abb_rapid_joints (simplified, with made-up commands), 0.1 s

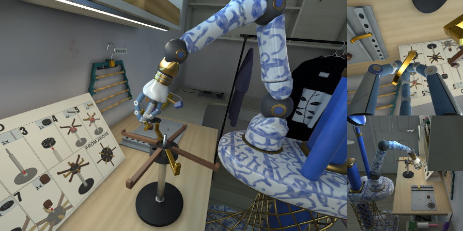R joints 1 17 32 110 -19 34 -14, 516 213 1061, 36 15 -92, 50 80 32, 7, tips 0 -16 146, 6 7 143, -6 7 143. Torso joints 573. Base. Camera 278 676 1316, 24 -88 -41, -95 -30 9
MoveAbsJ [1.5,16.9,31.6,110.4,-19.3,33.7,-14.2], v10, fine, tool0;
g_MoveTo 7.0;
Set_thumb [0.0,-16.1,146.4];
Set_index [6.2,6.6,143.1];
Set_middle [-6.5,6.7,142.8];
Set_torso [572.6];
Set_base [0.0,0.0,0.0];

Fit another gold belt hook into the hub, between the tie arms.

MoveAbsJ [0.1,17.1,37.7,103.6,-20.3,42.6,-28.3], v400, fine, tool0;
g_MoveTo 0.0;
Set_thumb [0.0,-3.9,140.4];
Set_index [-1.1,-0.6,137.9];
Set_middle [0.2,0.0,138.0];
